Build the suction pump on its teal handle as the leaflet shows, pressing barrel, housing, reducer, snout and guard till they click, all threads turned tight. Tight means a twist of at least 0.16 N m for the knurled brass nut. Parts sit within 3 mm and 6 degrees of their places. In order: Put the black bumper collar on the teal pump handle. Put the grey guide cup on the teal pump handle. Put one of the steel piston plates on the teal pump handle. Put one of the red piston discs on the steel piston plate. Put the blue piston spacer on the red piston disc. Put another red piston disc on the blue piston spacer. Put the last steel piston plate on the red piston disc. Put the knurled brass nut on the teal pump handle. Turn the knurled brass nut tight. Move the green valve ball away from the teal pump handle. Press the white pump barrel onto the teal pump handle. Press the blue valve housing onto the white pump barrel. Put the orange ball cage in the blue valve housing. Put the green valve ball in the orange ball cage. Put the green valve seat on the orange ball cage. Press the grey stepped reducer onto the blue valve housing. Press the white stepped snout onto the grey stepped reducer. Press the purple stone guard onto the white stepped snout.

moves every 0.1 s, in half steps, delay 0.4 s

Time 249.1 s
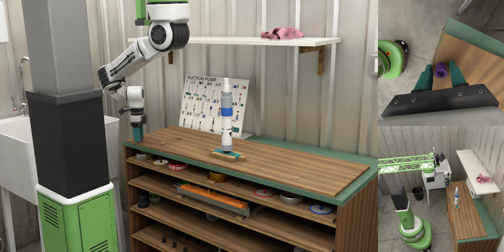C516 R428657732500600500518500598042e415567657

hold
hold
R502486497
R507460495
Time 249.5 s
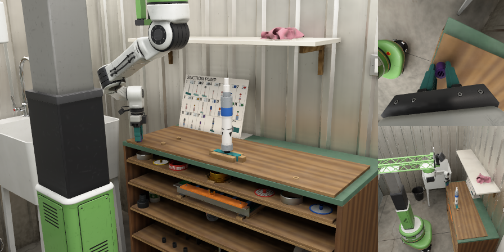C516 R428657732500600500518500598024e415566657

R520438486
R542428471
R560428459e466468478
R569428452
R573428449
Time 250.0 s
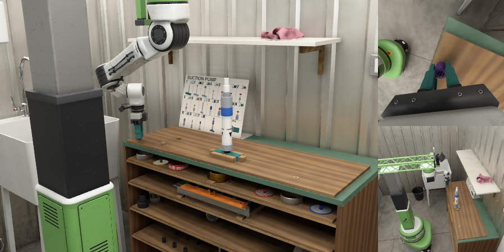C516 R430652731500600500518500598024e413565656

R573428449498498499500
R574428450
R574428450e492472507
R574428450
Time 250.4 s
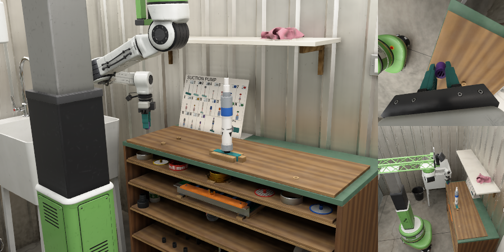C516 R442637723500600501518499598024e406559651

R573428449
R573428449498498499500
R572428451
R574430450
